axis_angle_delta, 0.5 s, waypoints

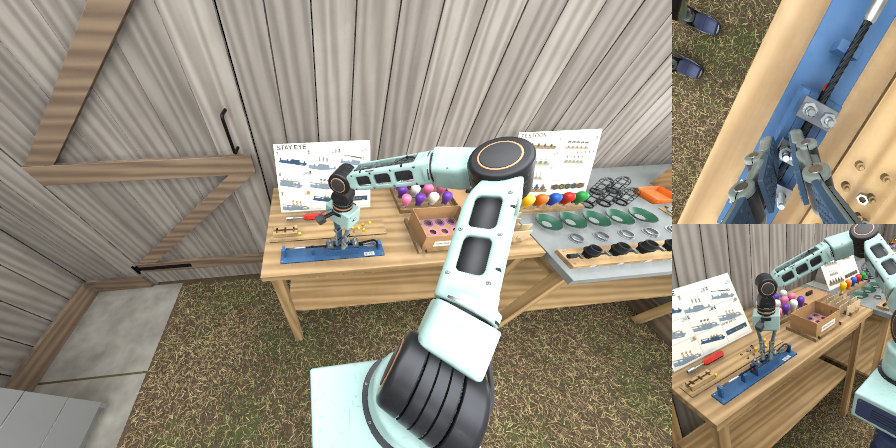R 511 45 81, 0 0 -100, 75 67 0, 14. Base. Camera -1 126 726, 68 -8 -73, -12 -99 0

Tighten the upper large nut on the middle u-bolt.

position: 0.1 0.2 0.0; rotation: 0.02 -0.04 -1.00 10.6; gripper: 0.9
base: 0.0 0.0 0.0
